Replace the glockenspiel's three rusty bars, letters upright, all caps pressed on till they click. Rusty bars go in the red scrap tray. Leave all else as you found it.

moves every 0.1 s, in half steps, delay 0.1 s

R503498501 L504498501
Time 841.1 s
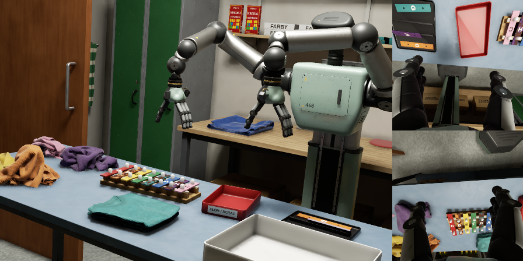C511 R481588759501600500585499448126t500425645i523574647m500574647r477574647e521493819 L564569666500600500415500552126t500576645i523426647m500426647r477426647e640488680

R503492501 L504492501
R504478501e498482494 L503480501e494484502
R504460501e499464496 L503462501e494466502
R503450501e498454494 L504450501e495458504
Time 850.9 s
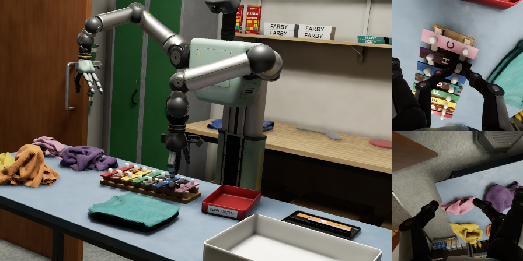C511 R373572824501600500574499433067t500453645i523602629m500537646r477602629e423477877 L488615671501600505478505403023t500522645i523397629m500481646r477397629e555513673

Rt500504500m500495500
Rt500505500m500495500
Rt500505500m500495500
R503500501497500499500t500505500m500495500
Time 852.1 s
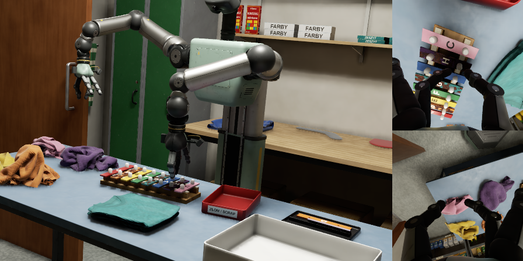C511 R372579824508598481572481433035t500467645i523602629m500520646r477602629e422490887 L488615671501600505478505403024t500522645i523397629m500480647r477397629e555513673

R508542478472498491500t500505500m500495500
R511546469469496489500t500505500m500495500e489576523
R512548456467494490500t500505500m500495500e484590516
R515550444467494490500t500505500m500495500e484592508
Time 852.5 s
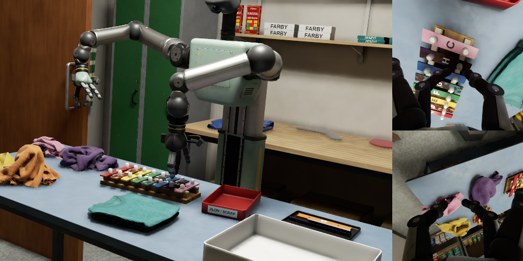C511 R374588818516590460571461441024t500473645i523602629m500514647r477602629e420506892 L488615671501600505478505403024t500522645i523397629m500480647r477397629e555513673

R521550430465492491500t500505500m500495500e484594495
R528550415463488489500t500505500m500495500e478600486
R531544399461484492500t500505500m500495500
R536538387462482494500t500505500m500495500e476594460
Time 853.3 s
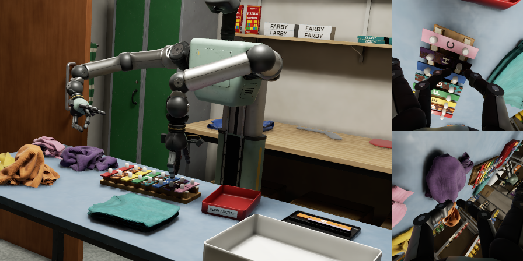C511 R388605772542555427573432490004t500483645i523602629m500504647r477602629e410544875 L488615671501600505478505403024t500522645i523397629m500480647r477397629e555513673

R592500353474466505500t500505500e472552391
R603496362478462510500t500505500e473536382
R611488367481458513500t500505500e479520374
R618482376482456517500t500505500e481502369
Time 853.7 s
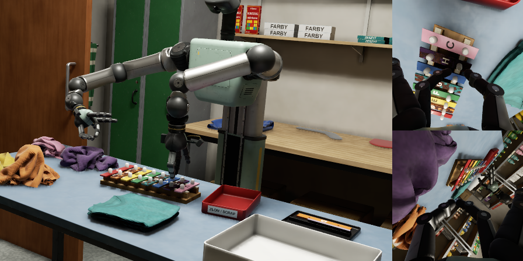C511 R408605741559543432573436523000t500488645i523602629m500504647r477602629e405552851 L488615671501600505478505403024t500522645i523397629m500480647r477397629e555513673

R618478386485456518500t500506500e489488368
R614474400486456522500t500510495i500498502m500485492r500498502e496478368
R612474412487456525500t500507496i500494505m500488494r500494505e503464370
R603476425489458529500t500503498m500494497e509452377
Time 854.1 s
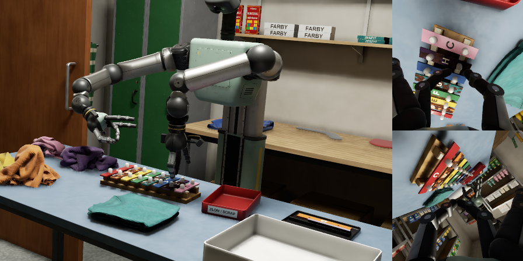C511 R433601717573546449568451554000t500492645i523602630m500505647r477602630e403547824 L488615671501600505478505403024t500522645i523397629m500480647r477397629e555513673

R595476436489458531500t500502499i500494505m500495498r500494505e517442382
R582480449489460531500i500494505r500494505e522438391
R571482459490462533500i500494504m500495498r500494504e529438404
R558484466493464534500i500497502r500497502e538432411
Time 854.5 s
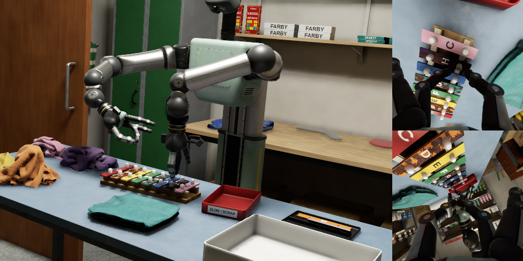C511 R453597704574559468557470577000t500491645i523595636m500505647r477595636e407535801 L488615671501600505478505403024t500522645i523397629m500480647r477397629e555513673

R548486473494468534500i500500499r500500499e538432420
R537488477494470532500t500502498i500499500r500499500e541434429
R526490483494472532500m500496498e540442438
R518490485495476529500e539446447
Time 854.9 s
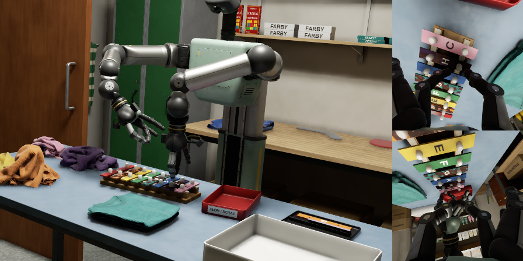C511 R462595698563575482541487590000t500490645i523592637m500505647r477592637e415520786 L488615671501600505478505403024t500522645i523397629m500480647r477397629e555513673

R511490488496480527500e542450454
R505490490498482524500e538452462
R502492493499484522500
R501492496498488518500
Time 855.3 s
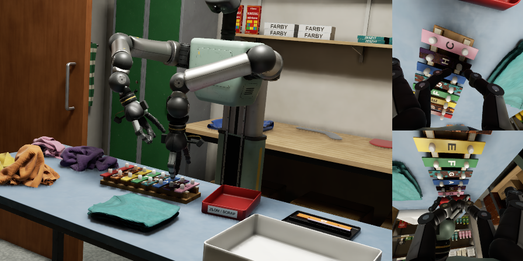C511 R463594696551585488530495595000t500490644i523591638m500504646r477591638e421512780 L488615671501600505478505403024t500522645i523397629m500480647r477397629e555513673

R499492496497490516500
R500494500499492511500
R498494501500496506500
Rt500502499
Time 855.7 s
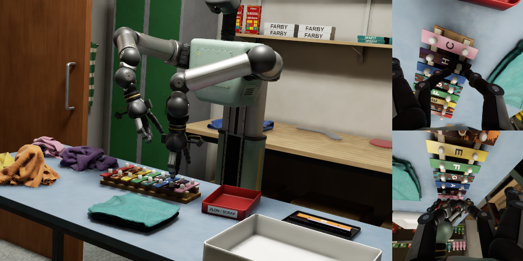C511 R463593694542590491522499598000t500490644i523591638m500504646r477591638e426506776 L488615671501600505478505403024t500522645i523397629m500480647r477397629e555513673

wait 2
R501498504
hold
R499498504
R498500507
hold
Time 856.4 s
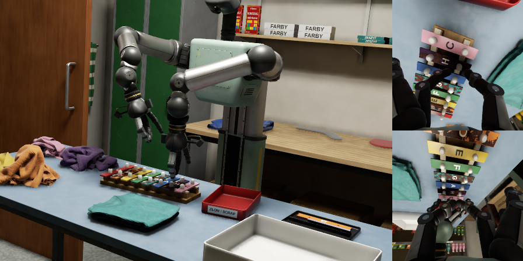C511 R463592694541591491522499598000t500490644i523591638m500504646r477591638e426506776 L488615671501600505478505403024t500522645i523397629m500480647r477397629e555513673

hold
R501498502
hold
R501514504 L499498503498500501500
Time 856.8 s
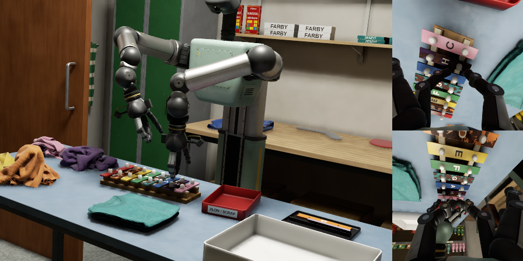C511 R463593695541591491522500597000t500490644i523591638m500504646r477591638e426506776 L488615671501600505478505403024t500522645i523397629m500480647r477397629e555513673

R501538504 L497496505
R499564503498500501500
R498582501
R499580503 L499498503
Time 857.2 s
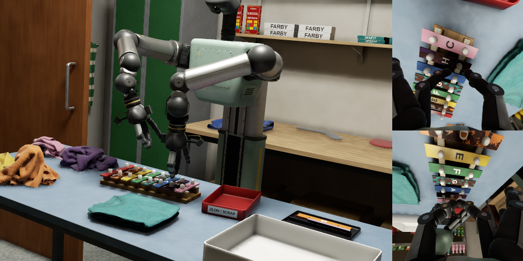C511 R463603694541591491522500598000t500490644i523591638m500504646r477591638e426514774 L488615671501600504478504403024t500522645i523397629m500480647r477397629e555513673

R501558502
R501534504
hold
hold
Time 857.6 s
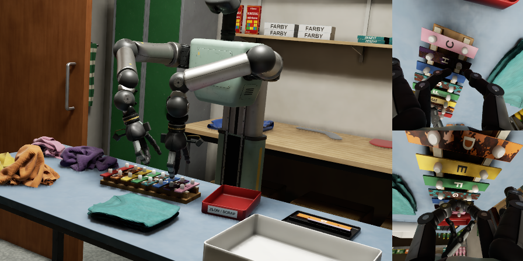C511 R463614694541591491522500598000t500490644i523591638m500504646r477591638e427520773 L487615671501600504478504403024t500522645i523397629m500480647r477397629e555513674

hold
hold
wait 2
R499498503 L500496506
hold
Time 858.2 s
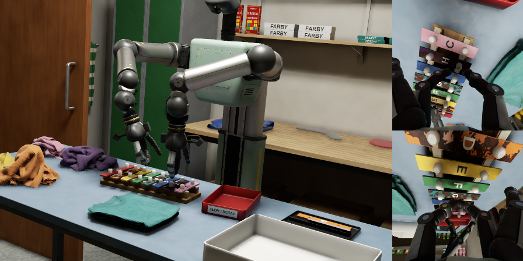C511 R463614694541591490522500597000t500490644i523591638m500504646r477591638e427519773 L487615671501600504478504403024t500522645i523397629m500480647r477397629e555513674

hold
hold
R504514505
R506532506m500497499
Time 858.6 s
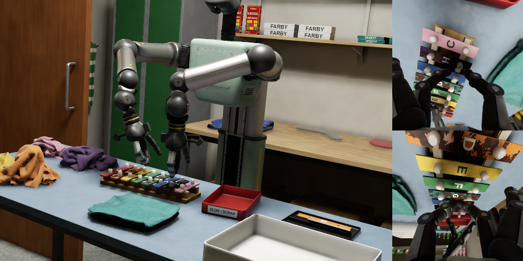C511 R463614694541591490522500597000t500490644i523591638m500504646r477591638e427519773 L487615671501600504478504403024t500522645i523397629m500480647r477397629e555513674

R506540506500498500500t500502499
R506540506
R504532505m500497498
R502528506
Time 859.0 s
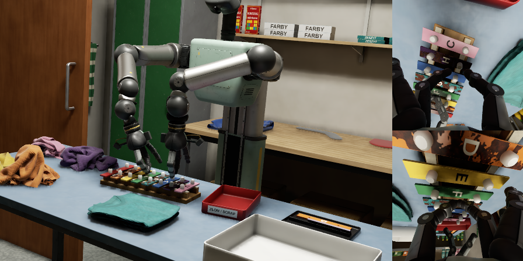C511 R464623695541591491521500598000t500490644i523591638m500504646r477591638e428524772 L487615671501600504478504403024t500522645i523397629m500480647r477397629e555513674

R501522502
R503522503
R504528505t500516492i500501500m500474484r500501500
R506534504t500529480i500498502m500457463r500499501
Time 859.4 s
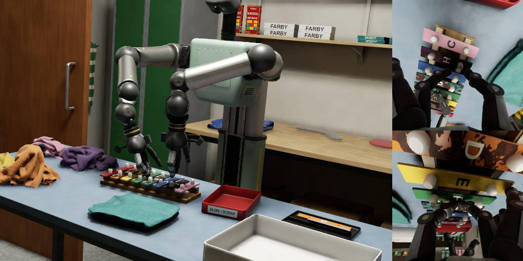C511 R464625694541591490521501598000t500492643i523591637m500505645r477591638e429527772 L488614672500600504478504403024t500522645i523397629m500480647r477397629e555513674

R506536506t500536472i500495503m500450447r500495503
Ri500493504m500450448r500493504
Rt500535474m500450449r500493504
Rt500534475m500450450r500493504
